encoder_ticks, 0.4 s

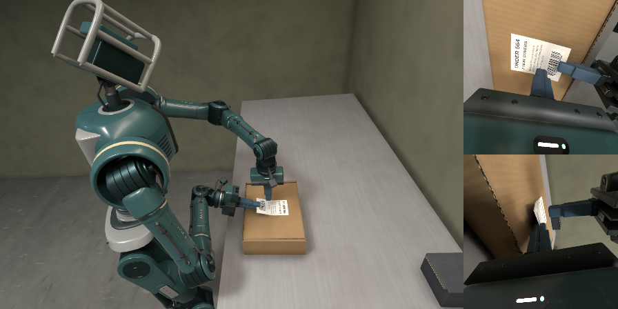R joints 18 19 -80 109 -54 -100 -1, 390 -84 88, 91 -32 -26, 25 -7 97, 0. L joints 73 -1 -89 75 73 -87 -33, 438 -81 111, 1 1 -100, -94 34 -1, 0. Torso joints 454. Base. Camera 191 -812 828, 15 82 -56, 96 -25 -11
2249,2268,1143,3287,1430,906,2037,0,2883,2037,1034,2903,2877,1057,1667,0,454,0,0,2048

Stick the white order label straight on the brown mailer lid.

2247,2267,1141,3282,1428,909,2042,0,2857,2008,1011,2875,2856,1085,1677,0,455,0,0,2048
